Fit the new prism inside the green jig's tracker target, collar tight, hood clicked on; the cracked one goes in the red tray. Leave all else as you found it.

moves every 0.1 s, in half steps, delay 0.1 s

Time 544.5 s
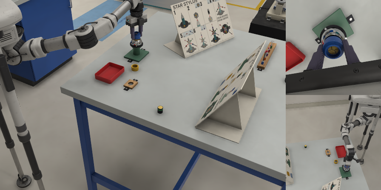C538 R493714653500600500571500570042e437677585

R496500504502386500500
R496500504502386500500
R496500502502386500500
R496500502502386500500
R496500502502394500500
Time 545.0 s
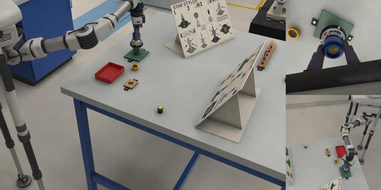C538 R493714653500600500486501599042e438678586

R496500502502434500500
R496500500502474500500
hold
hold
R500500500500500500500
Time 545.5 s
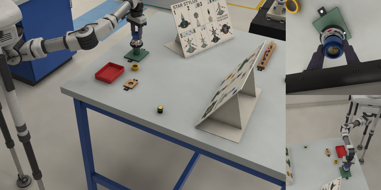C538 R493714653501600500431500572042e438679585

hold
hold
hold
R500500500500500500510
R500500500500500500509
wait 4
R500500500500504500500
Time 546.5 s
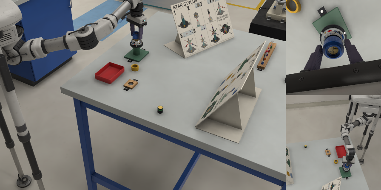C538 R493714653501600500431500572051e438679586

R498500500500538502500
R496500500500582502500
R498500500500606502500
R500500500500612500500
R500500500500612500500
